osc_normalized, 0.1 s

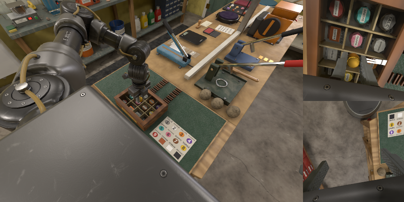R 326 -208 415, 0 0 -100, 0 100 0, 110. L 377 379 98, -2 2 -100, 100 -5 -2, 25. Base. Head 42 55. Camera 104 49 691, 42 38 -82, 67 -74 0

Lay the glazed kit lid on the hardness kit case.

[0.000, 0.000, 0.000, 0.000, 0.000, 0.000, -1.00, 0.005, -0.006, -0.004, 0.000, 0.000, 0.000, 1.00, 0.000, 0.000, 0.000, 0.000, 0.000]
